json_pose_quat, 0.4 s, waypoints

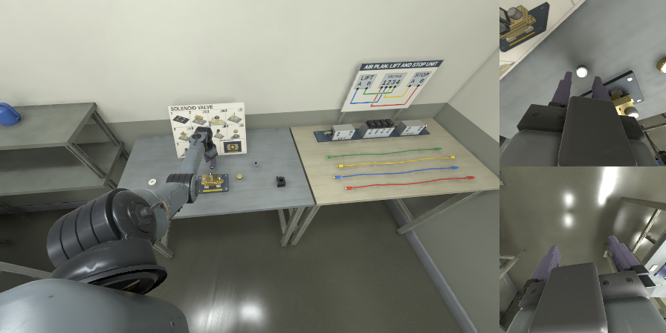R 330 -457 242, 0 0 -100, 0 -100 0, 94. L 269 782 54, 0 0 -100, 45 -89 0, 41. Base. Head 66 52. Camera 191 69 879, 25 57 -78, 91 -41 0
{"right": {"position": [0.330, -0.457, 0.242], "rotation": [0.000, 1.000, 0.000, 0.000], "gripper": 0.094}, "left": {"position": [0.269, 0.782, 0.054], "rotation": [0.000, -0.973, -0.230, 0.000], "gripper": 0.041}, "base": [0.000, 0.000, 0.000], "head": [1.151, 0.902]}

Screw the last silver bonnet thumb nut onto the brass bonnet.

{"left": {"position": [0.269, 0.784, 0.020]}}
